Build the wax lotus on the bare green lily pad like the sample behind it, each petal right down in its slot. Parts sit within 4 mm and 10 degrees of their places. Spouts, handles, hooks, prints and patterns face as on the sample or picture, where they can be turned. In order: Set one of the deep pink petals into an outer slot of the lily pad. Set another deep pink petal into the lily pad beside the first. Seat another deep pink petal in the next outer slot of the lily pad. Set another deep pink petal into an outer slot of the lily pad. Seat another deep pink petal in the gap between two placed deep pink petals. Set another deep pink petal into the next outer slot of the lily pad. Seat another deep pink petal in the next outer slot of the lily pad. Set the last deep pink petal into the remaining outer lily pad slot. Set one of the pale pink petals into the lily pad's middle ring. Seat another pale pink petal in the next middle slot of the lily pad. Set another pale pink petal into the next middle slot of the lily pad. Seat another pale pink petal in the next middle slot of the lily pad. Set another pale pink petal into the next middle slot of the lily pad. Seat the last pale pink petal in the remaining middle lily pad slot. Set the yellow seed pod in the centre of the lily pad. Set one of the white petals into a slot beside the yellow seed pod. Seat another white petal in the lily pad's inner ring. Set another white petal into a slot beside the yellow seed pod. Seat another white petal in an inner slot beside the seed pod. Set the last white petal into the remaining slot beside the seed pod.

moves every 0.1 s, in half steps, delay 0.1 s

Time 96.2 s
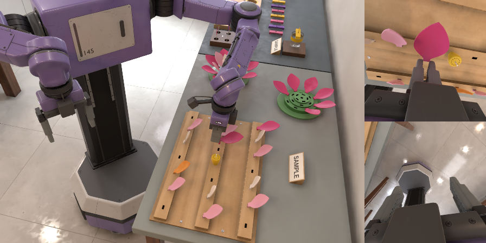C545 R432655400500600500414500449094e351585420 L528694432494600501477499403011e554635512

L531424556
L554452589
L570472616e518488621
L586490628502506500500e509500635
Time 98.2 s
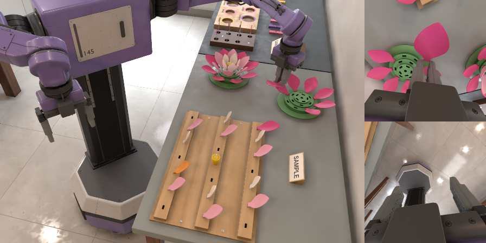C545 R432655400500600500414500449094e351586420 L589681485501600501438499578011e553629561

L591548526498588502500
L569572519498558500500
L540586510498532498500
L516578503
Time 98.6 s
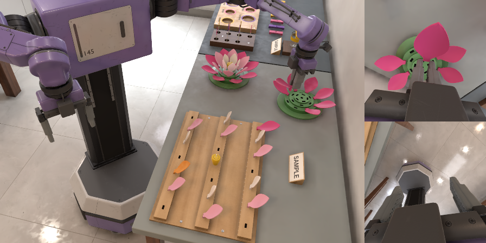C545 R432655400500600500414500449094e351586420 L603690489499600500481500598011e554630557

Re500500498 L504558500e500516494
L500530500
L498514500
hold
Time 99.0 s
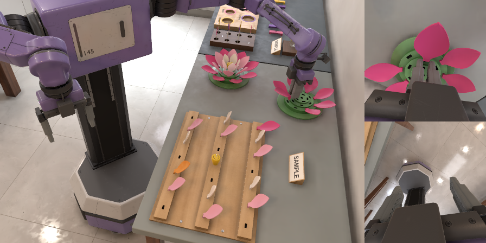C545 R432655400500600500414500449094e351586420 L604700490500600500484500599011e554633556

hold
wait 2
L498504502
L498510502
L498514502
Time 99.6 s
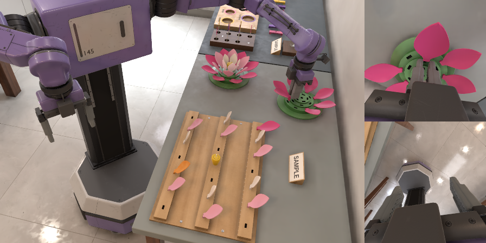C545 R432655400500600500414500449094e351586420 L604700490500600500484500599011e554633556

L498514500
L498514500
L500512500
L500508500
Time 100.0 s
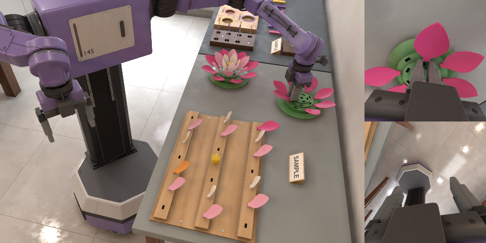C545 R432655400500600500414500449094e351586420 L604703490500600500484500599011e554633556

hold
hold
L500504500500500500510
L500504500500500500506
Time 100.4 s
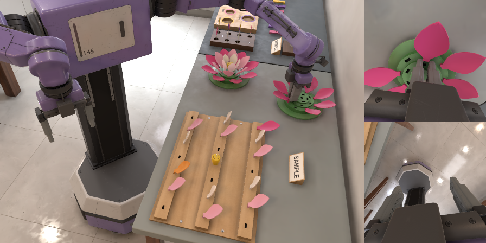C545 R431655400500600500414500449094e351586420 L604703490500600500484501599012e554633556

hold
hold
L500498500502500494500
L500488500505500480500
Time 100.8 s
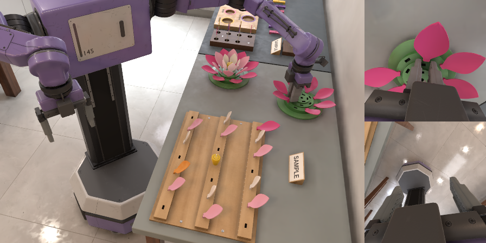C545 R431655400500600500414500449094e351586420 L604703490501600500484500599017e554633556

L498482500508500464500
L496478500508500450500
L494482500506500454483
L496488498503500470500
